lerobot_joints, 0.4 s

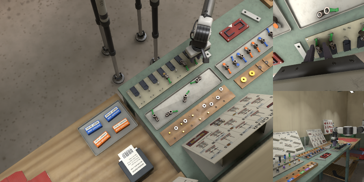R joints -85 89 92 125 -89 -88 -47, 605 151 910, 0 -1 -100, 12 -99 1, 27. Torso joints 669. Base. Camera 1161 -326 2236, -36 10 -93, 40 92 -5
{"j1.pos": -84.9, "j2.pos": 89.3, "j3.pos": 92.3, "j4.pos": 124.7, "j5.pos": -88.5, "j6.pos": -88.5, "j7.pos": -46.6, "grip.pos": 25, "t1.pos": 669.3, "forward.pos": 0.0, "left.pos": 0.0, "turn_left.pos": 0.0}

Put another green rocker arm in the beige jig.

{"j1.pos": -78.0, "j2.pos": 89.8, "j3.pos": 91.9, "j4.pos": 118.7, "j5.pos": -89.2, "j6.pos": -88.8, "j7.pos": -11.8, "grip.pos": 25, "t1.pos": 669.5, "forward.pos": 0.0, "left.pos": 0.0, "turn_left.pos": 0.0}
